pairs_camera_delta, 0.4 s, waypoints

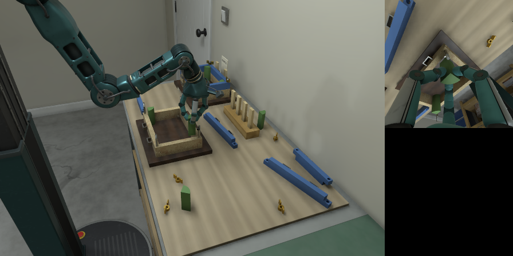R 0 -35 1043, -11 88 47, -85 16 -51, 17, tips 0 -15 151, 15 9 151, -16 9 152. Base. Camera 709, -2 -83 -56

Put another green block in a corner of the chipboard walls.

position x=-1 y=+5 z=+2 rotation rx=-0.2 ry=+0.5 rz=-0.7 grip=+1 thumb thumb_x=+0 thumb_y=+26 thumb_z=-17 index index_x=-32 index_y=-16 index_z=-24 middle middle_x=+34 middle_y=-20 middle_z=-29
